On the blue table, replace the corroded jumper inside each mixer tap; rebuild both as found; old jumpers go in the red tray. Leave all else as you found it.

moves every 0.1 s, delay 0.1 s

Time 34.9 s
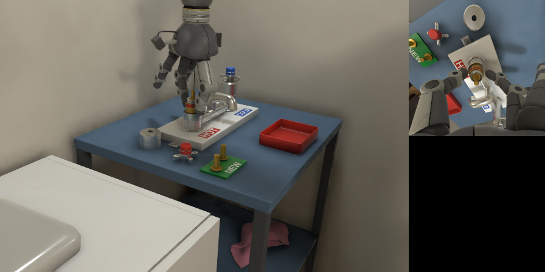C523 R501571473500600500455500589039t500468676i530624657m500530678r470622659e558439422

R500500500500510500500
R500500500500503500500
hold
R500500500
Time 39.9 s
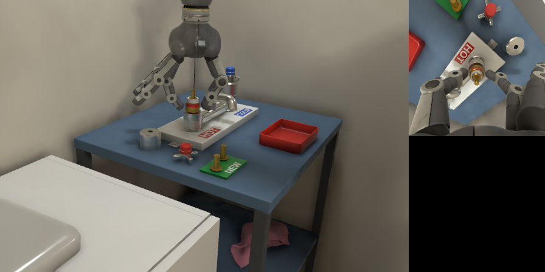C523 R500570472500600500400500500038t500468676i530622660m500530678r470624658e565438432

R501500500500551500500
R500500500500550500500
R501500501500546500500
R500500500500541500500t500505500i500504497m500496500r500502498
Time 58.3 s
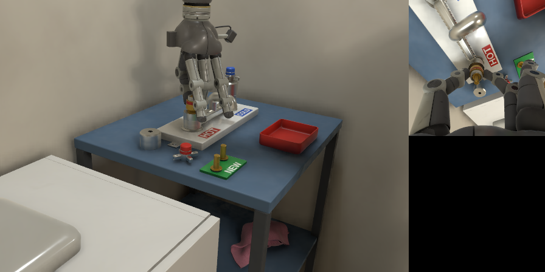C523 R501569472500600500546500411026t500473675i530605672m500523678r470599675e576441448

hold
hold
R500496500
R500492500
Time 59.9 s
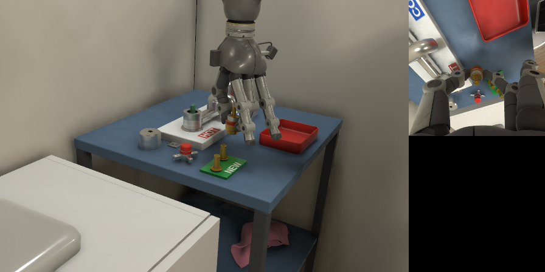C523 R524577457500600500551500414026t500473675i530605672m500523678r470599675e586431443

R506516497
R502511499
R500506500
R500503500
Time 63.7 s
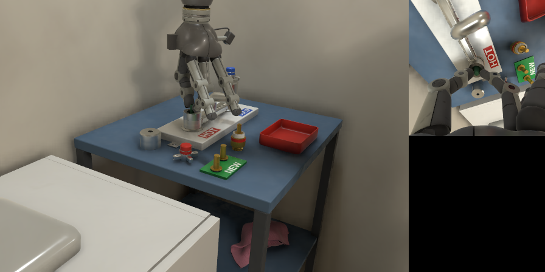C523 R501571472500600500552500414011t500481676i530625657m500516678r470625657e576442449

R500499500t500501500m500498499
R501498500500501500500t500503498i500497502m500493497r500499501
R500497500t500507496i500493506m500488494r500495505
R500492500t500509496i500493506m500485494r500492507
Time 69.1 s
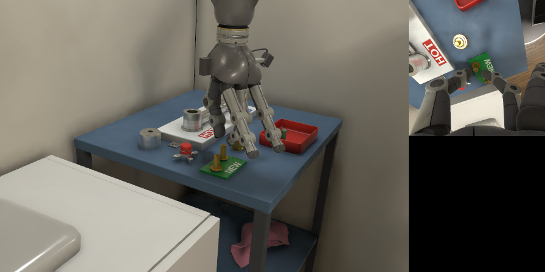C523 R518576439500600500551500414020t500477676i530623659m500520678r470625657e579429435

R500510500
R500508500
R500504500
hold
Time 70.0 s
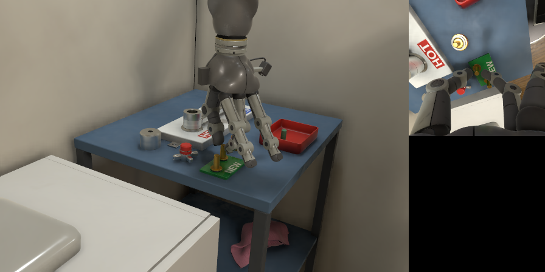C523 R517580440500600500551500414016t500479676i530623659m500518678r470625657e576431436

R500500499t500505500m500495500
Rt500505500m500495500
Rt500501500m500499500
R500499500t500503498i500502498m500494497r500499501
R500498500t500506497i500498502m500488495r500495504
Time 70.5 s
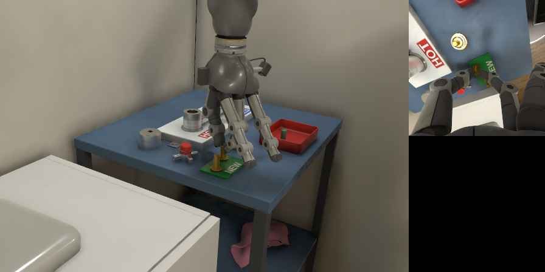C523 R517580439500600500551500414008t500483676i530622659m500515679r470625657e576431436

R499494502t500509496i500494505m500485493r500492507
R497490506t500507497i500492507m500489495r500493506
R493486514t500502500m500498500r500492506
R487482523t500502500i500498502m500498500r500495504
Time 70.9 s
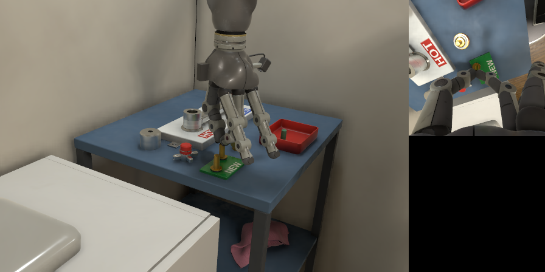C523 R517577440500600500551500414000t500487674i530616664m500507675r470619662e578430436

R483480531t500500502i500511490m500503503r500508493
R481481537t500502501m500500502
R479483539t500503501m500499502
R479485538501500500500t500501500i500507494m500499500
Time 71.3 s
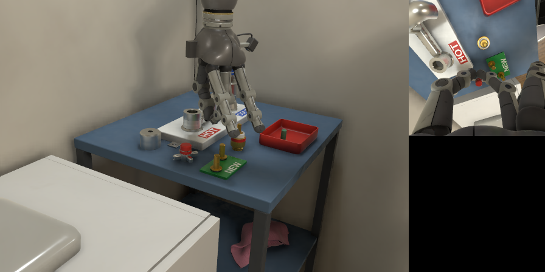C523 R510569453500600500551500414000t500487676i530618663m500509678r470620661e580431440

R484489531t500505498i500505496m500493497r500502498
R492495515t500509496i500500499m500487494r500498502
Ri500492506r500492506
Rt500503499m500496499r500491507
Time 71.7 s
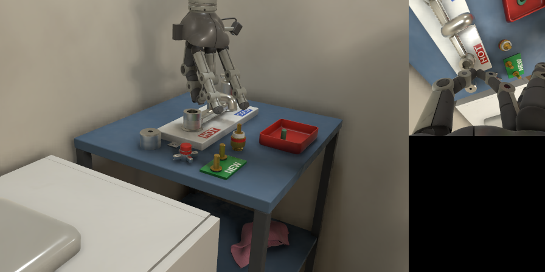C523 R504564466500600500551500414000t500488676i530622659m500508678r470621660e579435444

R500500500500500500500t500502499i500494505m500497499r500494504
R501501498t500499499i500499501m500500499r500501500
R504503494t500493500i500506495m500507500r500508494
R508506485t500489500i500510492m500513500r500512491
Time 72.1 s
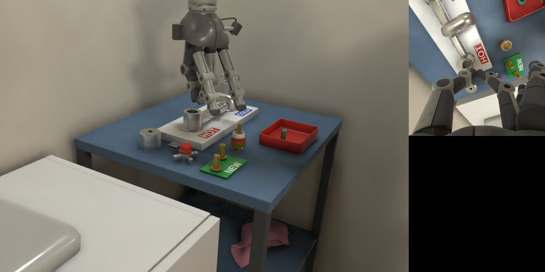C523 R504565466500600500551500414000t500488676i530614666m500508678r470612667e579435444

R511508478i500510492r500509492
R516512470
R520515464r500504496
R519515465t500499500m500501500r500503497
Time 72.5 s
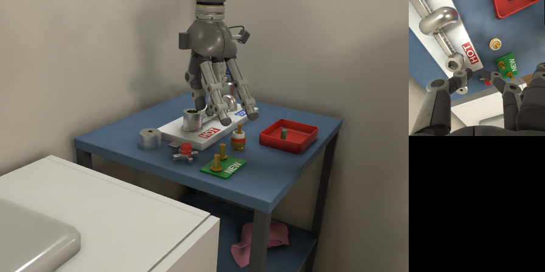C523 R509568456500600500551500414018t500478676i530625657m500520678r470621661e580432441

R516512470r500503497
R512509479r500503497
R508506485r500503497
R505504490r500503497
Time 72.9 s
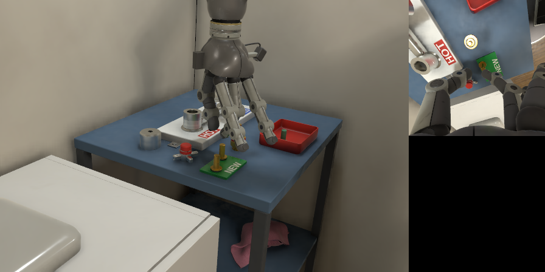C523 R515574443500600501551501414020t500477676i530625657m500521678r470619662e579430436

R503503495r500503497
Rr500507494
hold
R500500500r500508493
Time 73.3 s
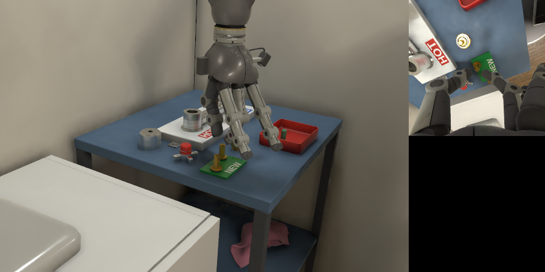C523 R517575440500600500551500414020t500477676i530625657m500521678r470618663e579429435

R500500499r500503497
hold
hold
R501502500
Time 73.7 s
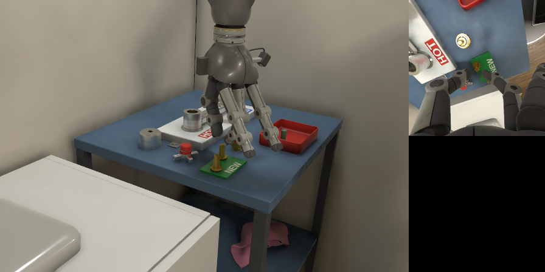C523 R517575440500600500551500414020t500477676i530625657m500521678r470625657e579430435

R501506500
R501509500
R500510500
R500507500
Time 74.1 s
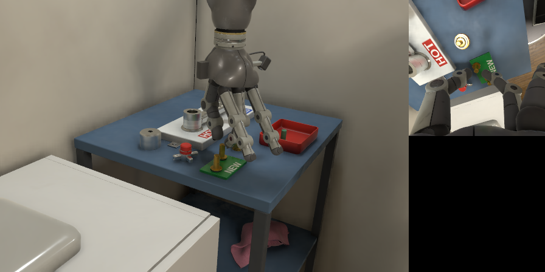C523 R517577440500600500551500414020t500477676i530625657m500521678r470625657e578431436

R500504500
R500502500
hold
hold
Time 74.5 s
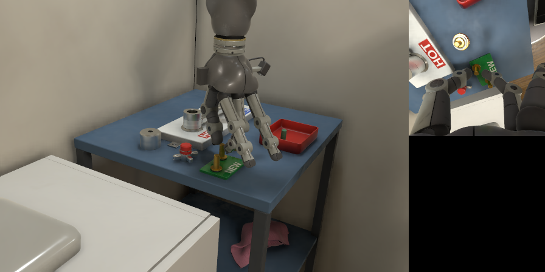C523 R517580440500600500551500414020t500477676i530625657m500521678r470625657e576432436

hold
Rt500505500m500495500
R499500500
Rt500505500m500495500
Rt500505500m500495500
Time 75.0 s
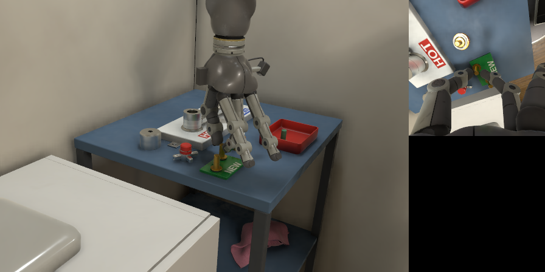C523 R516580440500600500551500414013t500481676i530625657m500517678r470625657e576432436

Rt500505500m500495500
Rt500505500m500499500
R500498500t500503499i500499500m500495498r500499501
R500496501t500506497i500496503m500489495r500493506
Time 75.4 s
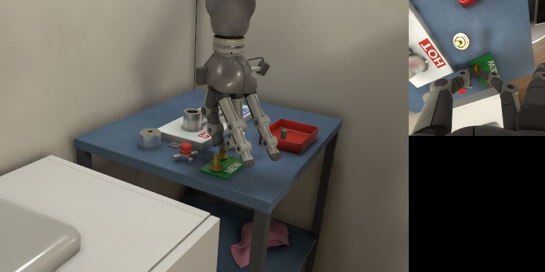C523 R516580440500600500551500414008t500484676i530625657m500515679r470625657e576432436

R498492504t500508496i500492506m500484493
R495487510i500492506r500492506
R489482521t500505498i500495503m500494498r500492506
R484479532m500494498r500492506
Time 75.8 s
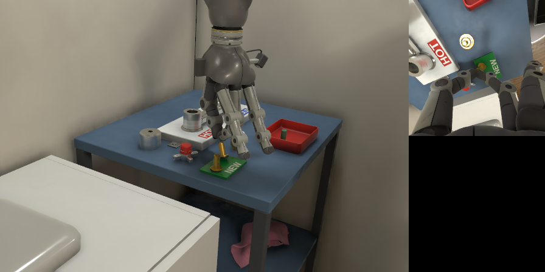C523 R515576442500600500551500414000t500488674i530612667m500507675r470618663e578431437

R480478539t500500502i500516487m500503503r500509493
R477480542t500501502m500501503
R478484540t500502501m500499502
R481488536t500501500m500499500
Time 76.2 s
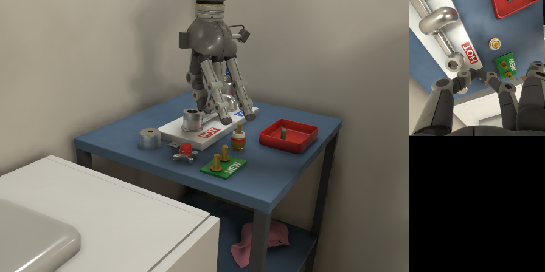C523 R506566461500600500551500414000t500487676i530618663m500509678r470622659e580433442

R486493527t500506498i500504497m500493497r500499500
R493498514t500509496i500499501m500487494r500495504
Rt500508497i500492507m500489496r500493506
Rt500503499m500496499r500492506
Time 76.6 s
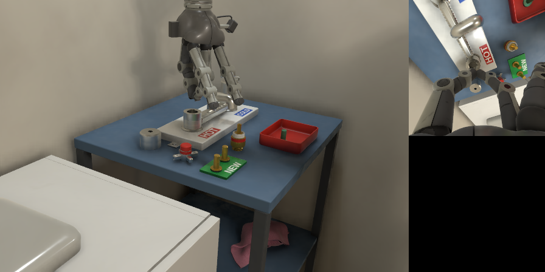C523 R502564470501600500551499414000t500489676i530621660m500508678r470622659e579437446

R500500499500500500500i500494505
R501501498t500498499i500501499m500501499r500499500
R504502494t500492500i500508494m500509500r500507494
R508505486t500489500i500509492m500513500r500510492
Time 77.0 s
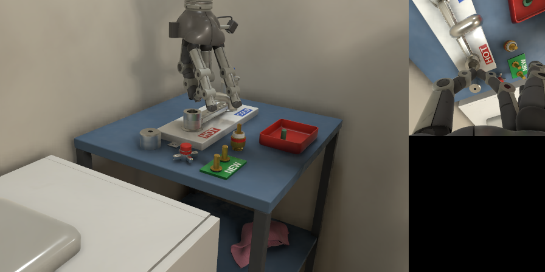C523 R502564470501600500551500414000t500488676i530614666m500509678r470615664e579437446

R512507478t500490500i500509492
R516511470
R519513465t500498500m500502500r500502498
R520514462
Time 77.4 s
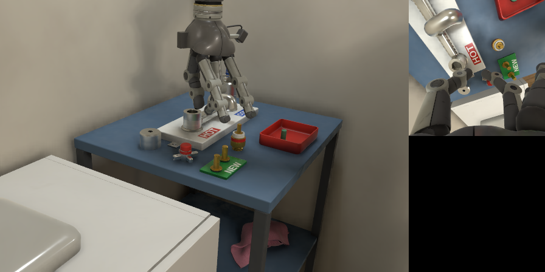C523 R507567461500600500551500414019t500478676i530623658m500520678r470623658e580434443

R520514463500500500500
R517512469
R514509475
R510506482
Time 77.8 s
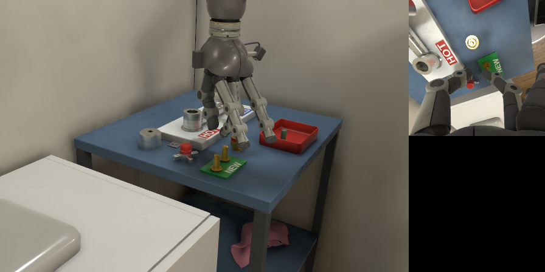C523 R514573445500600500551500414020t500478676i530624657m500521678r470624657e580430437

R507504488
R504503493
R502502496
hold
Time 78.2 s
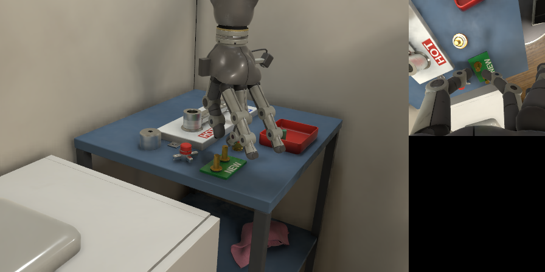C523 R518576439500600500551500414020t500478676i530624657m500521678r470624656e579429435

hold
hold
R500503499
R501506498
R501509499
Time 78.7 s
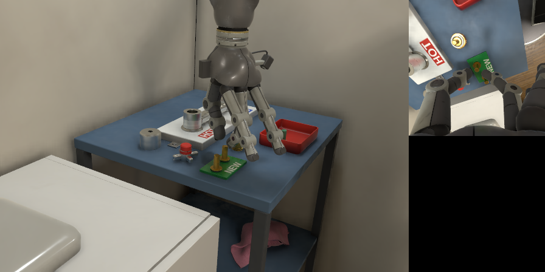C523 R518577438500600500551500414020t500478676i530624657m500521678r470624656e579429435

R500510500
R500508500
R500504500
hold
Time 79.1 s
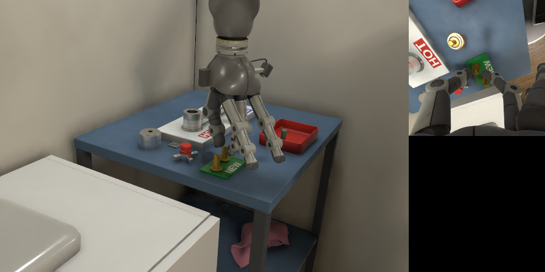C523 R518580438500600500551500414020t500478676i530624657m500521678r470624656e576431436

R500501500
hold
R500500500
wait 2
Rt500504500m500496500
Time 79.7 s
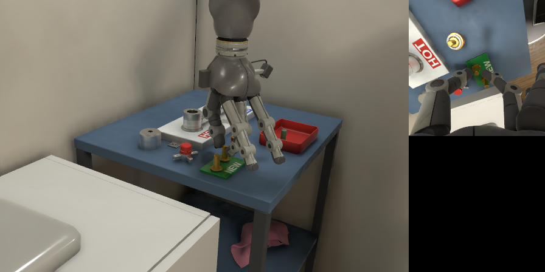C523 R518581438500600500551500414020t500478676i530624657m500521678r470624656e576432436

R500500501500499501500t500505500m500495500
Rt500505500m500495500
Rt500505500m500495500
Rt500505500m500495500
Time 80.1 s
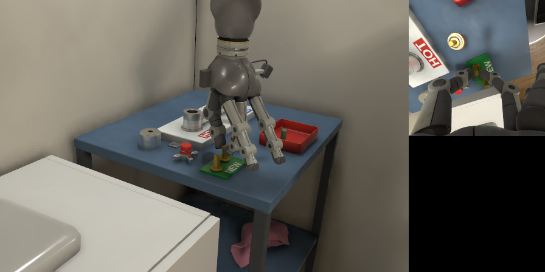C523 R518581438499600500552500415012t500481676i530624657m500517678r470624656e576431436

Rt500501500m500499500
R500499500t500503498i500498502m500494497r500499502
R500497500500501499500t500507497i500494505m500488495r500496504
R499493502t500509496i500493506m500485494r500493506
R496489506i500492506m500486494r500493506
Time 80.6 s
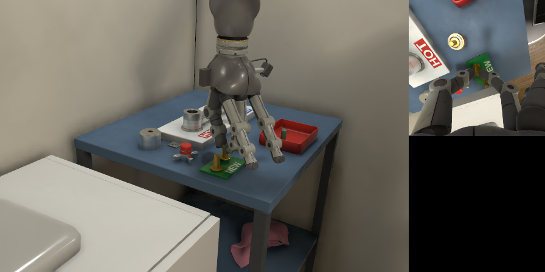C523 R518580438500600500551500414007t500484676i530621660m500514678r470623659e577431436

R492485515t500510496i500492506m500486494r500492506
R487481524i500492506r500492506
R483480532i500492505r500492506
R480480537i500492505r500492505
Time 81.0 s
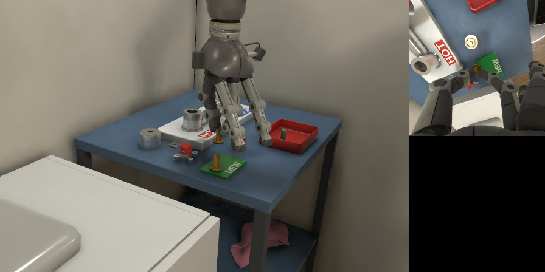C523 R514572446500600500551500414006t500484676i530612667m500514678r470613666e580430437

R479482540i500492505r500492505
R479484540500500501500i500492505r500492505
R481488535i500492504r500492505
R485493528i500493504r500493504
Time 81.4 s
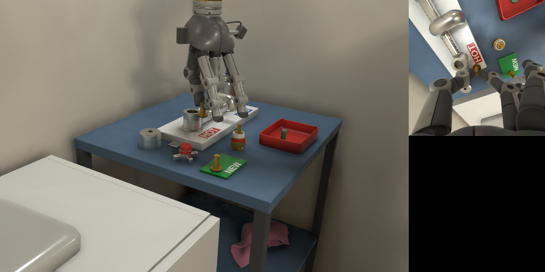C523 R505565464500600500551500414006t500484676i530602673m500514678r470604672e581434443

R489497520i500494503r500496502
R492500514
R496502508
R498503503r500498500
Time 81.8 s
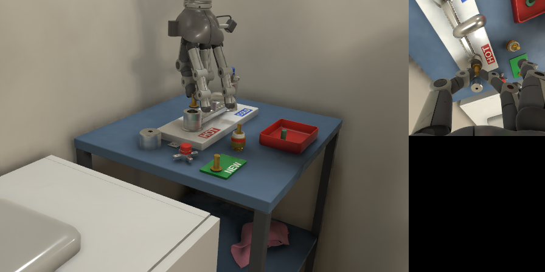C523 R501564472500600500551500414006t500484676i530596676m500514678r470598675e579438447

hold
R500500500i500499500r500498501
Rr500498501
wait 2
R500502501
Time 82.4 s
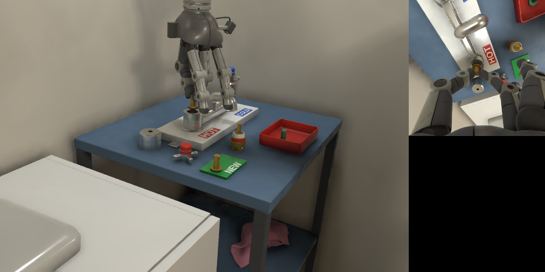C523 R501565472499600500551500414006t500484676i530594676m500514678r470595676e578439447

R501504501
R501508501
R501510500
R500510500
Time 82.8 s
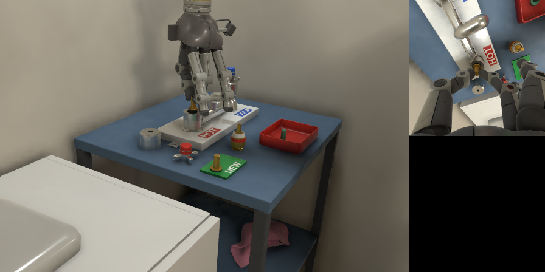C523 R501566473499600500551500414006t500484676i530594676m500514678r470595676e578440448

R500508500
R500505500
R500503500
hold
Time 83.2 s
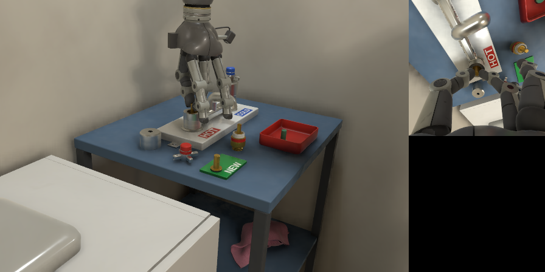C523 R501570473499600500551500414006t500484676i530594676m500514678r470595676e577441449

hold
hold
Rt500505498m500493497
Rt500501500m500499500
R500499500t500498500m500501500
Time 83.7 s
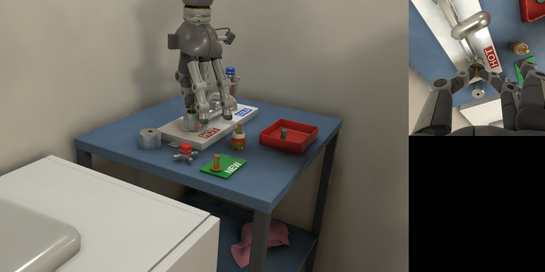C523 R501570473499600500551500414007t500484676i530594676m500514678r470595676e577442449

R500496500t500499500
R500491500t500498500m500501500
R501486499t500497500m500502500
R503482498t500488500i500514493m500512500r500514493
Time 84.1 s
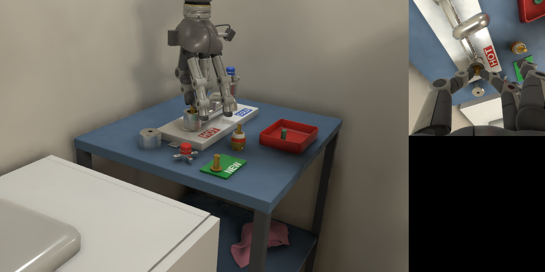C523 R501569473499600500551500414010t500482676i530594676m500516678r470595676e577441449

R507481496t500486500i500520489m500514500r500517491
R517488490i500520488r500520487
R528498483i500516489r500515490
R536506478i500512491r500513490
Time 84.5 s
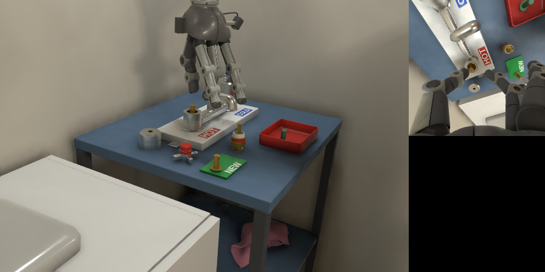C523 R505562470499600500551501414034t500470676i530612667m500528678r470610668e582435445

R539510476
R535512478i500504496r500505496
R529512482
R520511488500500499500i500502498
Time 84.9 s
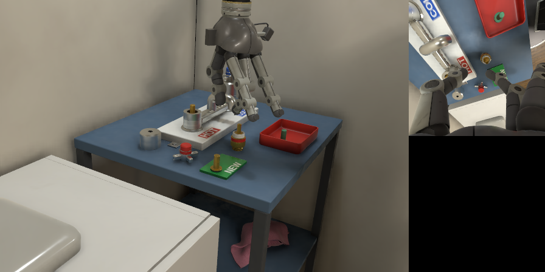C523 R521566459499600500551501414039t500468676i530623659m500530678r470624658e589428441

R513509493i500505496
R507507496i500505496
R503505498
hold
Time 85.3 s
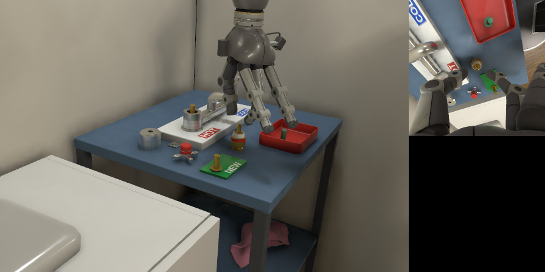C523 R526570456500600501551501414039t500468676i530625657m500530678r470625657e590426439

hold
hold
R500502500
R499506500
R499514500
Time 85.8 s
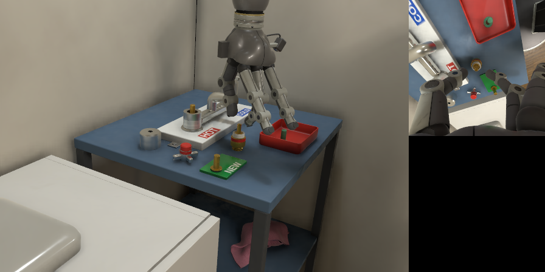C523 R526570456500600500551500414039t500468676i530624658m500530678r470625657e590427440

R500521500
R500522501
R500519501
R500515500
